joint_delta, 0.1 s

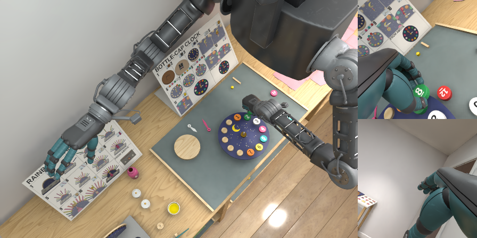R joints 57 12 -30 92 5 -57 32, 747 -83 649, 72 16 -67, 67 6 74, 96, tips 15 -12 123, 21 106 124, 4 106 125, -13 107 122. L joints 28 41 -108 121 21 -38 -9, 64 13 84, 1 0 -100, 28 96 0, 23, tips 15 -26 124, 24 -65 125, 6 -65 125, -10 -43 56. Torso joints 561. Base. Camera 677 313 1439, -24 -34 -91, -71 70 -8

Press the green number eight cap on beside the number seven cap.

R500500500500501500500500t500500500i500500500r500500500 L633525453503672541391485t502470489i498514495m500516493r500500500
